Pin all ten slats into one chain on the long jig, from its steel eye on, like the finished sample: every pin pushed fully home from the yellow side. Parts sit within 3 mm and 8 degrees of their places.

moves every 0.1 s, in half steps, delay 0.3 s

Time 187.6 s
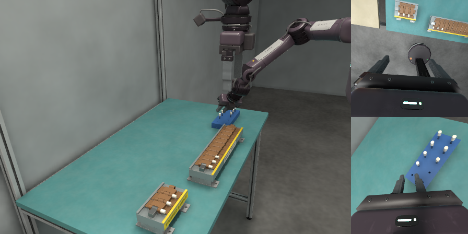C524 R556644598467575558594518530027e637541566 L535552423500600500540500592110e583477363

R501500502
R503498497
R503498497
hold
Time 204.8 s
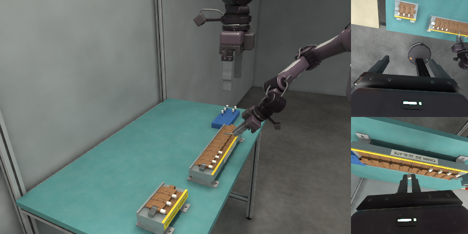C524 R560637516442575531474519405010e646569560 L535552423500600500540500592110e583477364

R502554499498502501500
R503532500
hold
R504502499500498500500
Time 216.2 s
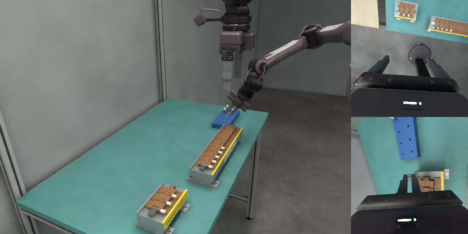C524 R563637569461583541565556448010e654546571 L535551423500600500540500592110e583477363

R499498379452562545500
R500496381453560544500
R501496388456558541500
R500498399459552539500
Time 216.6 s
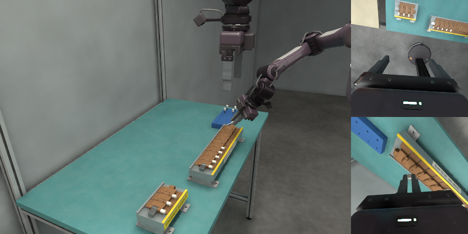C524 R563637541450580532511543410010e655554569 L535552423500600500540500592110e583477363

R500512425470538530500e465520480
R502528452480524519500e455500486
R501548476489514512500
R502562493
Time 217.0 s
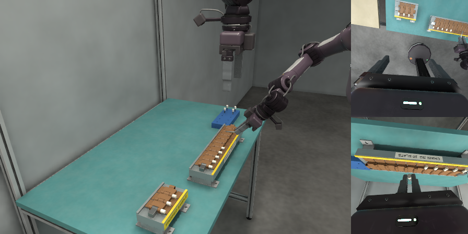C524 R562637520440574531467512407010e652565564 L535552423500600500540500592110e583477364

R502548499
R502524499
R504508499
hold
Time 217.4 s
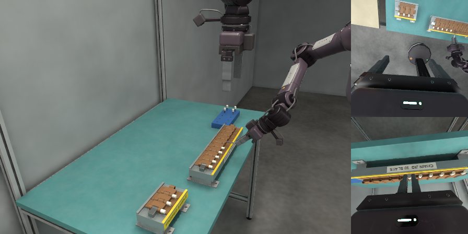C524 R562649513437571532454500411010e643565561 L535552423500600500540500592110e583477364

hold
hold
hold
hold
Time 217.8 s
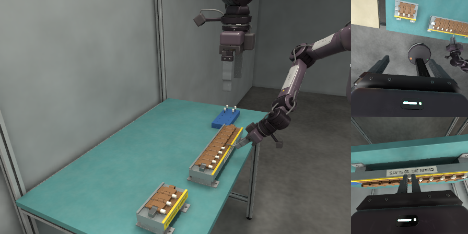C524 R562651513437571532455500411010e641566560 L535552423500600500540500592110e583477363

R501500502
R503500503
hold
hold
hold
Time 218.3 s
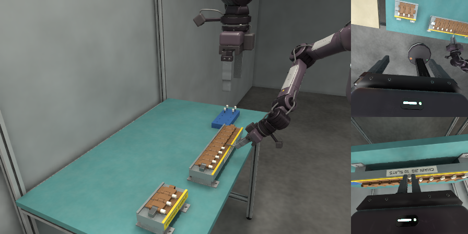C524 R562651513437571532455500411010e641566560 L535552423500600500540500592110e583477364

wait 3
R498500501500502500500
R494502502501504502500
R489502506
R486500509500502500500
R485498510
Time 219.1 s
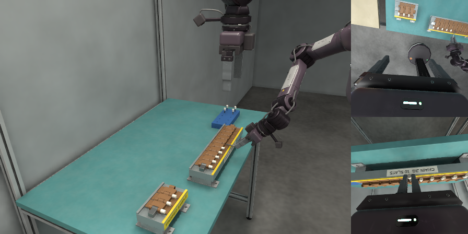C524 R562651514437571532454500411010e641566560 L535552423500600500540500592110e583477364

R483498511
R482498510
R482498510
R484498508
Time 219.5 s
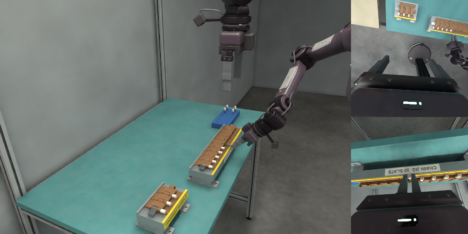C524 R558651515438571534452500412010e641568559 L535552423500600500540500592110e583477364

R484500508
R484500508e489498496
R484498508e489498496
R488498507
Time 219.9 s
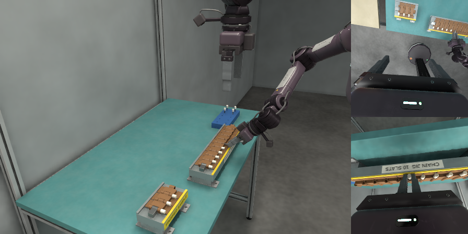C524 R554651518438571534452500412010e641569558 L535552423500600500540500592110e583477364

hold
hold
hold
R501500502500500500500
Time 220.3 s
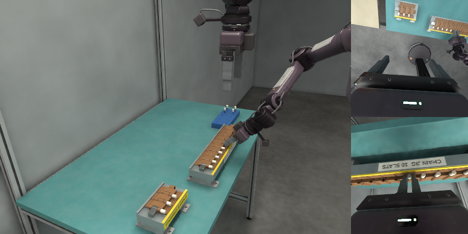C524 R551651519438571533453500412010e640569558 L535552423500600500540500592110e583477364

hold
hold
hold
R500500500500500500517
hold
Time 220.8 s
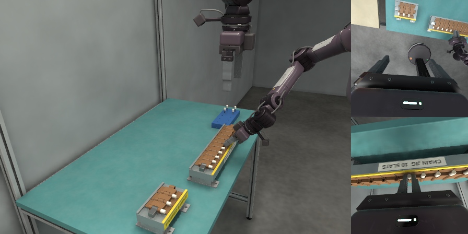C524 R551651519438571533453500412010e640569558 L535552423500600500540500592110e583477364

hold
hold
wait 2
R500498500
R506474498501500502500
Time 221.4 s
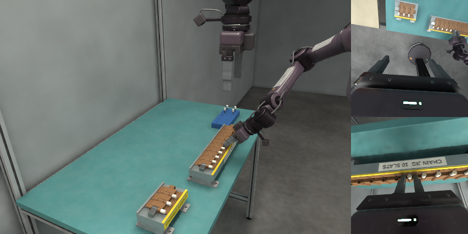C524 R551651519439571534452500412021e640569558 L535552423500600500540500592110e583477364

R513446497
R516452507506494498500
R516476526512486490500
R516492554522472479500e519472523
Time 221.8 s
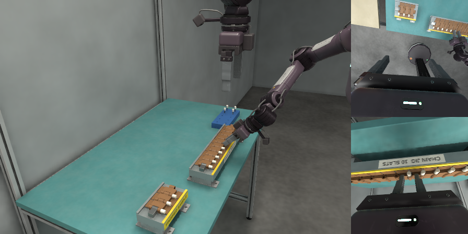C524 R551648519438571533453500412027e641568558 L535552423500600500540500592110e583477364

R522500580531458469500e521456529
R526502601539448463500e523446531
R533504613544440456500
R535502619546438455500
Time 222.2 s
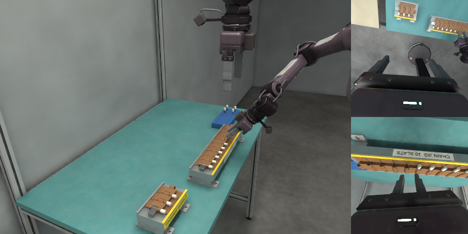C524 R555643527441574533469517406027e646564563 L535551422500600500540500592110e583477363

R535500619546440455500
R533498618548440455500e509458514
R531498617548438455500e505464509
R531498620546438455500e505468506
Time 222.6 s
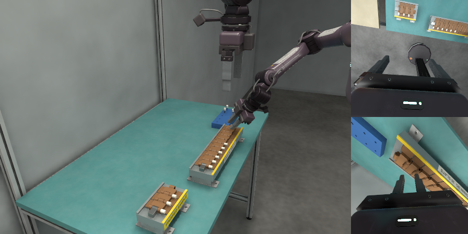C524 R561643549450580533516546413027e653552569 L535552423500600500540500592110e583477363

R532498621546438455500e504472505
R531496620548438455500e500478503
R531496617548438455500e498484501
R528498616547438456500e498486501
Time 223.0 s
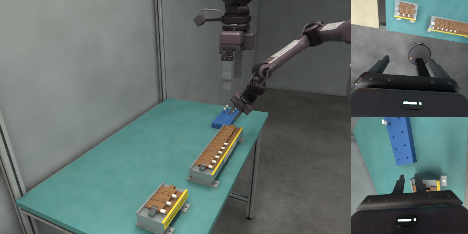C524 R569643580463582543573554459027e656543572 L535551423500600500540500592110e583477363

R528500616545440458500e503498500
R524514602542446463500e502514499
R521532582534456469500e493530495
R514526551523470478500e491526495
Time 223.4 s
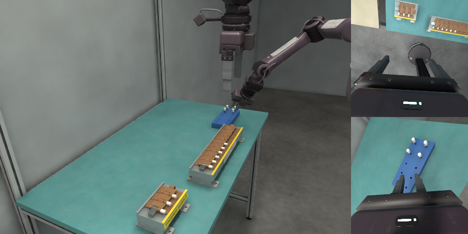C524 R576644607467577555595528516027e657539572 L535551423500600500540500592110e583477363

R508510525514484489500e495516497
R504500507
R503498500502498499500
hold
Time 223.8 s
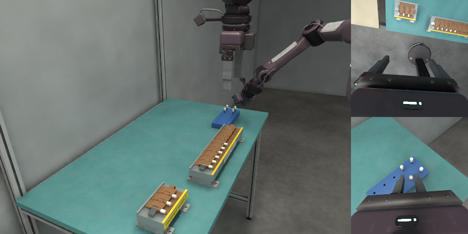C524 R579649623467571562588501547027e657543572 L535551423500600500540500592110e583477363

R502498496
hold
hold
hold
hold
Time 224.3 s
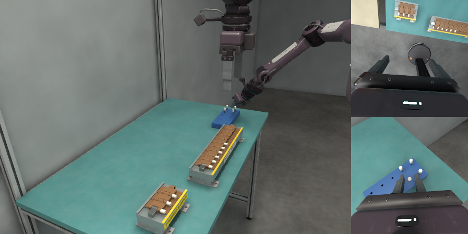C524 R580649624466571562588499548027e657544572 L535551423500600500540500592110e583477363

R502496496
R501496494
hold
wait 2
R503500497
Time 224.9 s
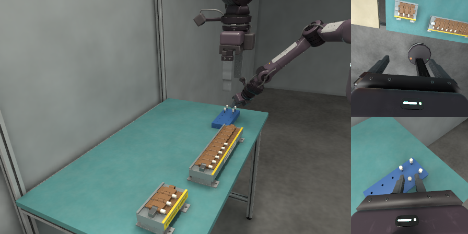C524 R580649623466571562588500548027e658543572 L535551423500600500540500592110e583477363

R503506497
R500516497
R499524498501500502500
R500524497
R502522499498500501473
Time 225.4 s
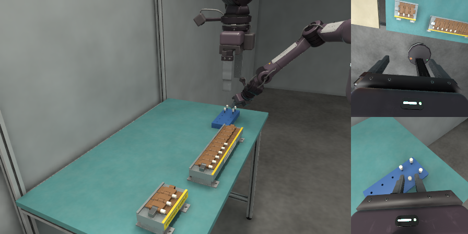C524 R580650623466571562588500548027e657544572 L535551423500600500540500592110e583477363

R500512497
R502502499
hold
hold
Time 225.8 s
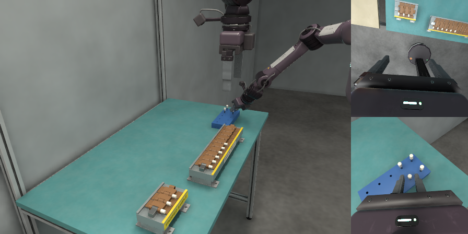C524 R579655623466571562588500548027e654547571 L535552423500600500540500592110e583477363

hold
hold
hold
R503488497
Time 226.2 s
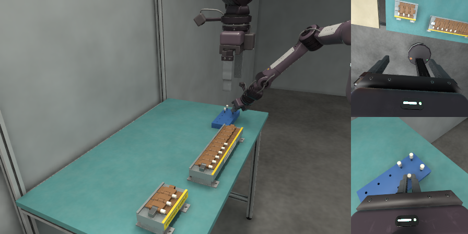C524 R579656623466571561588501548010e654548570 L535551423500600500540500592110e583477363

R503476497
R500450497
R500430497
R502428493500502503500
R500440484497506505500
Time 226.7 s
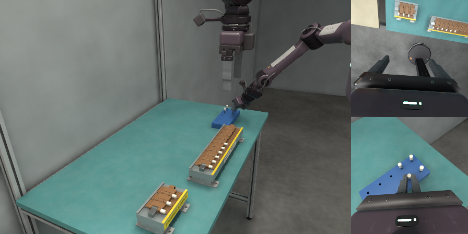C524 R579653623466571561588501548010e655546571 L535552423500600500540500592110e583477363

R498464466486518511500
R494486443477530522500
R494498414469544531500e498500501
R490500394459554539500
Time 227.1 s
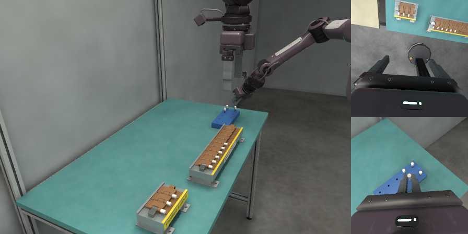C524 R579639621466571561589505545010e663540573 L536551423500600500540500592110e583477363

R488500385455560542500
R492502380452562542500
R489500380453562544500
R487500381452562545500
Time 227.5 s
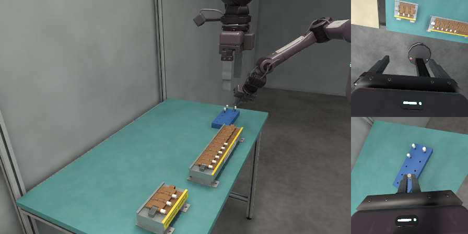C524 R577638601466578553593537505010e665540573 L535552423500600500540500592110e583477364

R487500381452562545500e492518496
R486498382452562545500e489518496
R486498382452562545500e486524493
R487498384452562545500
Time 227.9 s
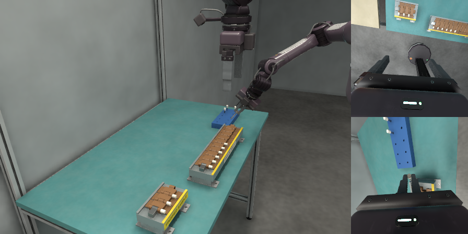C524 R574639575461582541565556448010e666544573 L535551423500600500540500592110e583477363

R486496382452562545500
R487496384453562544500
R486496392456558541500
R488500404459552539500e469540481
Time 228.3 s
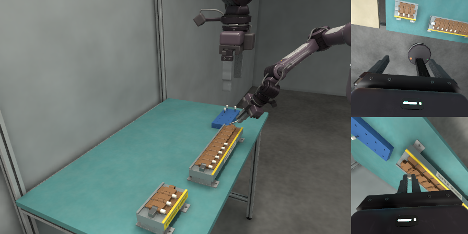C524 R570638549450580533511543410010e664549571 L535552423500600500540500592110e583477364

R493510428470538530500
R497526453481524521500
R499546477490514510500
R499556493
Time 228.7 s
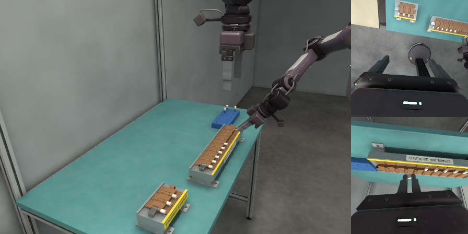C524 R567638528441574532466512407010e659559568 L535551423500600500540500592110e583477364

R502544499498500501500
R503522500
R504508499
hold
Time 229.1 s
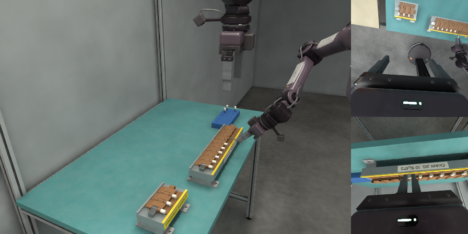C524 R566649522438571533454501411010e651564564 L535552423500600500540500592110e583477364

hold
hold
hold
hold
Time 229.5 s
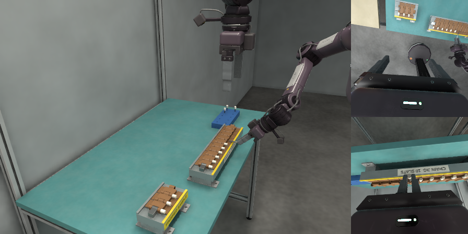C524 R567651522438571532454500411010e650565563 L535552423500600500540500592110e583477363

R501500502
R503500503
hold
hold
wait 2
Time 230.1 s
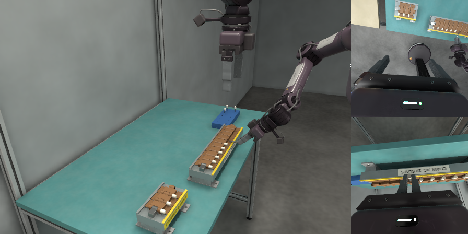C524 R567651522438571532454500411010e650565563 L535552423500600500540500592110e583477364

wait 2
R496500501501502502500
R490500503503504503500
R487498506
R485498507e493500498
R485500510
R482500510
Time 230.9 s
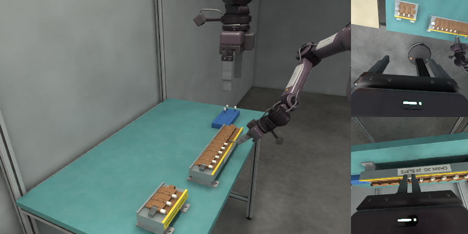C524 R566651522437571533453500412010e649565563 L535552423500600500540500592110e583477364

R484498508
R483498511
R482498510
R484498508
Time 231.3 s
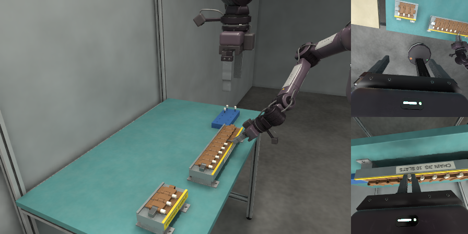C524 R562651524437570534453500412010e648566562 L535552423500600500540500592110e583477364

R484498508
R487498506
R493498504
hold
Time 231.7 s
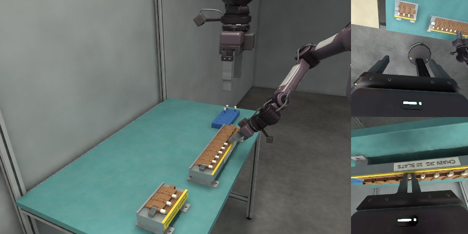C524 R557651527437570534453500412010e648567562 L535552423500600500540500592110e583477364

hold
R497498503500500503500
hold
hold
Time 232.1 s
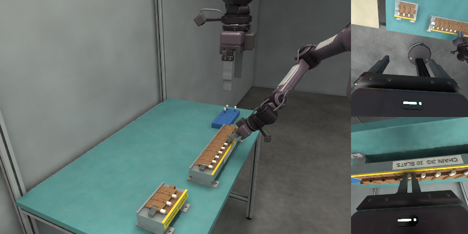C524 R555651528438570534453501412010e648567561 L535551423500600500540500592110e583477364

hold
hold
hold
hold
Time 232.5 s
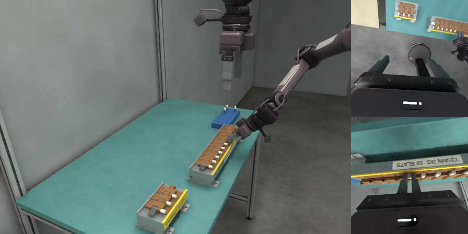C524 R555651528437570534453500412010e648567562 L535552423500600500540500592110e583477364

hold
hold
hold
hold
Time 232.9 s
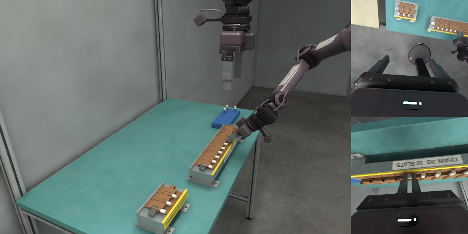C524 R555651528437570534453500412010e648567562 L535552423500600500540500592110e583477364

hold
hold
hold
hold
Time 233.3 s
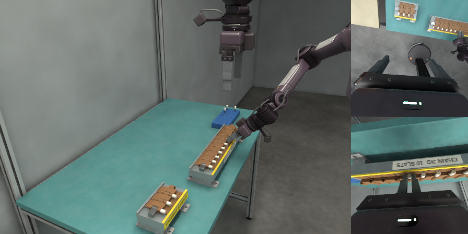C524 R555651528437570534453500412010e648567562 L535552423500600500540500592110e583477364

hold
hold
hold
hold
R502500499500500500500
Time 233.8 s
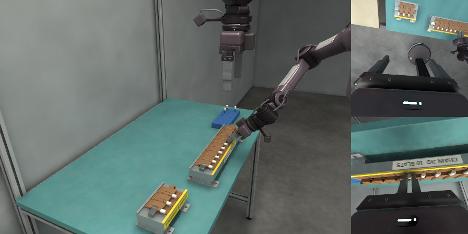C524 R555651528437570534453500412010e648567562 L535552423500600500540500592110e583477364

hold
hold
hold
R503498500
hold
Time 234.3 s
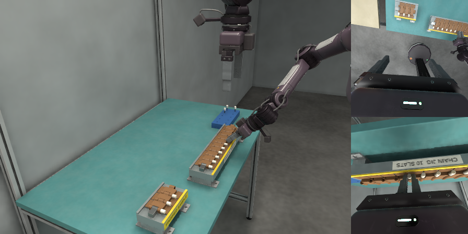C524 R555651527437570534453500412010e648567562 L535552423500600500540500592110e583477364

hold
hold
R502498499500500500517
hold
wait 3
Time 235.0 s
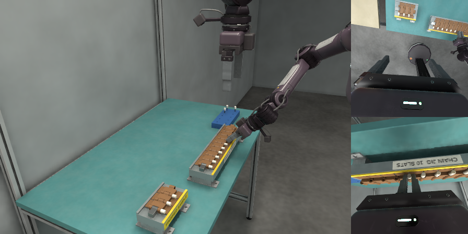C524 R555651528437570533453500412010e648567562 L535552423500600500540500592110e583477363

hold
R503496500
R509472498501500502500
R513446497
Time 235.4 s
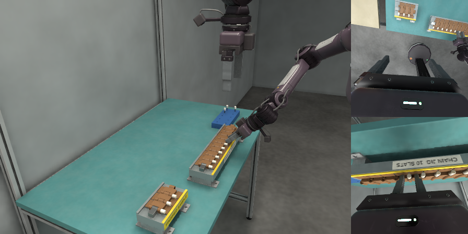C524 R555651527438571533453500412027e648567562 L535552423500600500540500592110e583477363

R512454511506494495500
R510480528514484489500
R508496553522470479500
R508500579531458469500e514462520
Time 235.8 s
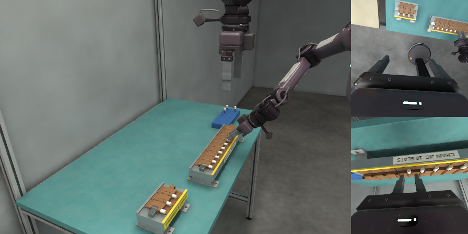C524 R556645527437570534453500412027e651565563 L535552423500600500540500592110e583477363

R512500599541448461500e508454519
R515502609544442456500e505452519
R518502613546440455500e501456514
R517500615547438453500
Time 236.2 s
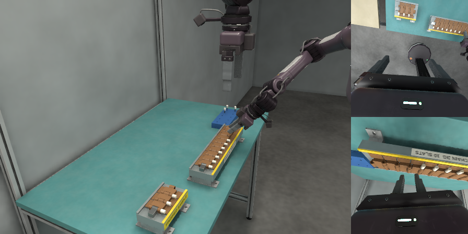C524 R558643536440573533470517406027e655559567 L535552423500600500540500592110e583477364

R516500614547438453500
R516498614547438456500
R514498615547438456500
R513498616548440455500e477476501
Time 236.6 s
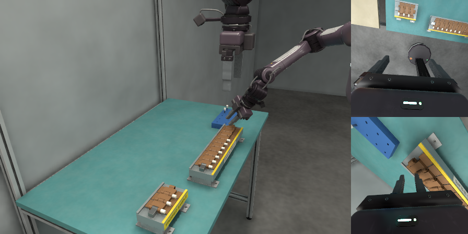C524 R561643564453581535531552421027e656549570 L535551423500600500540500592110e583477363

R513496616548438455500e473476499
R513494616548438455500e471482496
R513498614547440456500
R511500610545440458500
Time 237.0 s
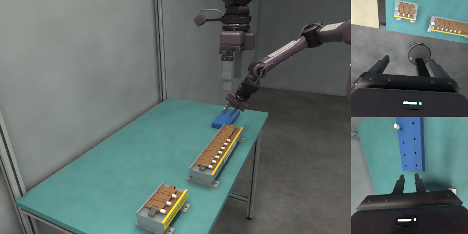C524 R565644590463582544578553467027e654544571 L535552423500600500540500592110e583477363

R509514596541446461500e470514489
R507530577534458469500e472534484
R507526549522472479500e480534488
R505510522512484490500e492520494
